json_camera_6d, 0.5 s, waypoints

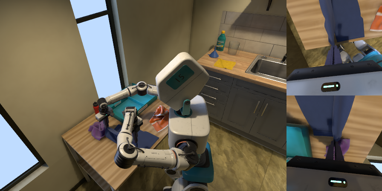R -293 240 1385, -3 72 69, -69 48 -54, 5. L -53 297 1146, 7 78 62, 68 -49 54, 3. Base. Camera 1132, -7 -78 -62
{"right": {"position": [-0.293, 0.240, 1.385], "rotation": [0.726, 0.490, -0.482, -0.687, 0.484, -0.542], "gripper": 0.005}, "left": {"position": [-0.053, 0.297, 1.146], "rotation": [-0.727, -0.382, 0.571, 0.683, -0.488, 0.543], "gripper": 0.003}, "base": [0.000, 0.000, 0.000]}

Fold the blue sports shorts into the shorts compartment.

{"right": {"position": [-0.304, 0.260, 1.362], "rotation": [0.762, 0.465, -0.450, -0.646, 0.510, -0.567], "gripper": 0.000}, "left": {"position": [-0.052, 0.307, 1.131], "rotation": [-0.762, -0.356, 0.541, 0.644, -0.507, 0.574], "gripper": 0.005}, "base": [0.000, 0.000, -0.036]}
